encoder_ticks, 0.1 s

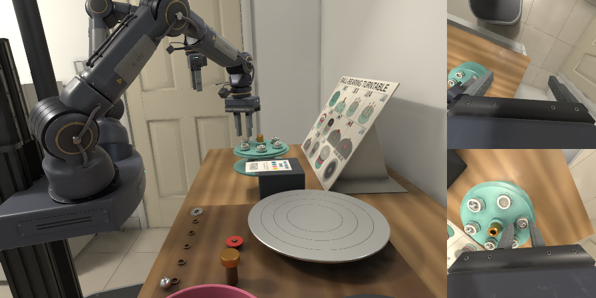R joints -31 56 1 70 -20 66 -1, 521 56 113, 0 0 -100, -67 74 -1, 30. L joints -16 7 -12 98 -19 78 8, 402 264 266, 0 0 -100, 0 100 0, 110. Torso joints 466. Base. Camera 282 -843 329, 17 95 -28, 98 -20 -8
1699,2687,2058,2839,1823,2800,2039,30,1863,2124,1906,3159,1832,2934,2141,110,466,0,0,2048

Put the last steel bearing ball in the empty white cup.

1711,2608,2048,2936,1824,2779,2055,33,1863,2124,1906,3159,1831,2934,2141,110,466,0,0,2048
